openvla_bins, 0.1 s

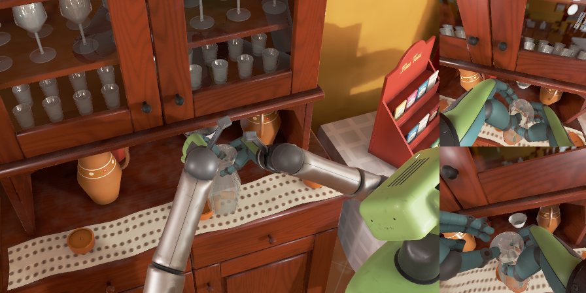R 13 45 1410, -70 50 51, 3 -70 72, 46, tips 15 15 125, 21 74 126, 5 78 126, -13 74 122, -27 69 110. L -10 10 1345, 49 17 85, 72 47 -51, 29, tips 15 -25 124, 24 -69 126, 6 -69 125, -10 -40 64, -22 -39 57. Camera 1249, -4 -71 -71

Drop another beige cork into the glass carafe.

135 129 133 128 128 128 83 128 128 128 128 128 128 128 128 128 128 128 128 128 128 128 119 132 118 132 128 121 84 128 130 128 128 126 128 128 126 128 128 128 129 129 128 129
